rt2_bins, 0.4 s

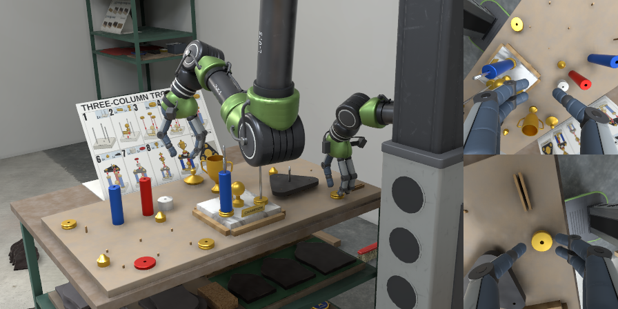R 357 -202 50, -1 0 -100, -98 18 1, 45, tips 0 -32 145, 12 31 146, -12 31 147. L 498 189 204, -3 -1 -100, 77 63 -3, 37, tips 0 27 145, 12 -27 147, -12 -27 146. Base. Camera -659 840 638, 78 -54 -32, -58 -82 -4

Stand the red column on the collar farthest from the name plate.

0 128 128 128 128 128 128 164 128 128 128 128 128 128 128 128 128 181 162 99 129 125 128 179 128 128 128 128 128 128 128 128 128 128 128 128
